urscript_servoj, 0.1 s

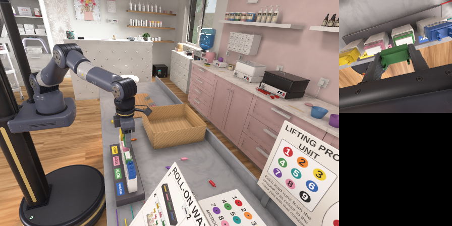R joints 56 63 31 0 86 -55, 424 -533 194, 0 1 -100, -1 -100 -1, 49. Torso joints 581. Base. Camera 349 -1133 645, 34 81 -47, 93 -36 7
servoj([0.9702, 1.1057, 0.5474, 0.0034, 1.4927, -0.9579])
rq_move(141)
set_torso([0.581])
set_base([0.000, 0.000, 0.0000])

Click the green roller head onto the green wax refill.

servoj([0.9676, 1.0984, 0.5589, 0.0017, 1.4871, -0.9554])
rq_move(167)
set_base([-0.001, -0.021, -0.0003])
